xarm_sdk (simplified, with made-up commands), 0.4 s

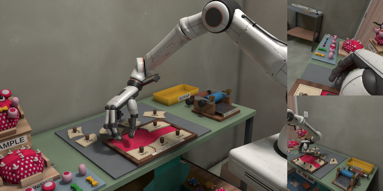R 550 373 882, -33 8 -94, -5 99 10, 30, tips 22 40 177, 34 92 178, 9 92 178, -14 58 93, -31 57 82. Camera -414 760 1416, 84 -42 -34, -46 -89 -4
arm.set_servo_cartesian([550.0, 372.5, 882.4, 173.7, -19.0, -174.9])
arm.set_gripper_position(190)
arm.move_thumb(21.6, 40.4, 176.8)
arm.move_index(34.0, 92.0, 178.2)
arm.move_middle(9.3, 92.3, 177.8)
arm.move_ring(-13.9, 58.0, 92.9)
arm.move_little(-30.7, 56.5, 82.1)

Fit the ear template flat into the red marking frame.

arm.set_servo_cartesian([625.5, 421.5, 882.8, 173.2, -19.0, -191.9])
arm.set_gripper_position(192)
arm.move_thumb(21.4, 40.2, 176.8)
arm.move_index(34.0, 91.6, 178.2)
arm.move_ring(-13.9, 57.5, 93.6)
arm.move_little(-29.8, 55.5, 84.3)
